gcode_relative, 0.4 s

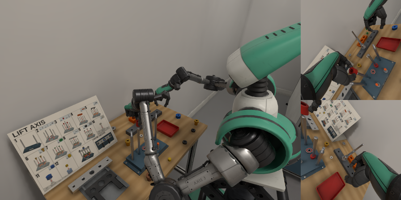R 481 -101 965, 0 -2 -100, 97 25 0, 19, tips 15 23 124, 15 71 125, 7 43 74, -10 40 66, -21 39 60. L 490 145 1007, 0 0 -100, -78 63 0, 9, tips 15 -30 124, 15 -64 125, 7 -45 63, -10 -43 56, -22 -41 51. Base. Camera 160 678 1498, 39 -77 -51, -89 -46 1

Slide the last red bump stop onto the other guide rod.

T1 G91 G1 X0.0 Y0.0 Z0.0 A0.0 B0.0 C0.0 S18.7
T2 G91 G1 X0.4 Y0.7 Z-17.8 A-0.2 B0.0 C0.0 S0.0
